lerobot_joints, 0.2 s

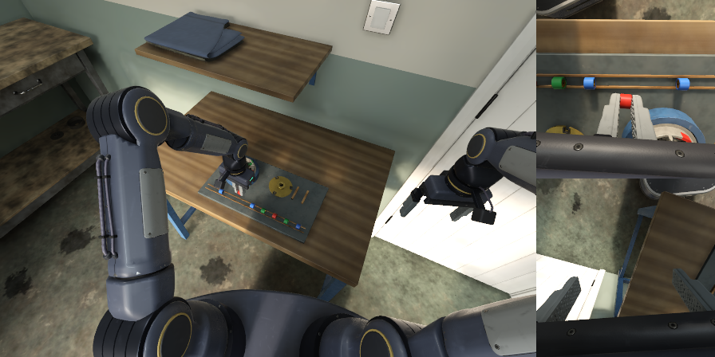R joints 3 7 -15 109 -20 59 -8, 367 -357 261, 0 0 -100, 0 100 0, 110. L joints -4 53 1 91 -31 42 2, 513 152 74, 0 0 -100, 45 89 0, 13. Torso joints 539. Base. Camera 46 6 785, 60 6 -80, 10 -100 0
{"right_j1.pos": 2.6, "right_j2.pos": 6.8, "right_j3.pos": -15.5, "right_j4.pos": 109.5, "right_j5.pos": -20.2, "right_j6.pos": 59.2, "right_j7.pos": -8.2, "right_grip.pos": 100, "left_j1.pos": -3.7, "left_j2.pos": 52.7, "left_j3.pos": 0.9, "left_j4.pos": 91.1, "left_j5.pos": -31.3, "left_j6.pos": 42.3, "left_j7.pos": 2.2, "left_grip.pos": 12, "t1.pos": 539.3, "forward.pos": 0.0, "left.pos": 0.0, "turn_left.pos": 0.0}

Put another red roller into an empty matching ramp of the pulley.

{"right_j1.pos": 2.6, "right_j2.pos": 6.9, "right_j3.pos": -15.5, "right_j4.pos": 109.4, "right_j5.pos": -20.2, "right_j6.pos": 59.3, "right_j7.pos": -8.2, "right_grip.pos": 100, "left_j1.pos": -0.1, "left_j2.pos": 53.4, "left_j3.pos": 5.0, "left_j4.pos": 81.4, "left_j5.pos": -31.4, "left_j6.pos": 51.1, "left_j7.pos": -11.3, "left_grip.pos": 7, "t1.pos": 539.1, "forward.pos": 0.0, "left.pos": 0.0, "turn_left.pos": 0.0}
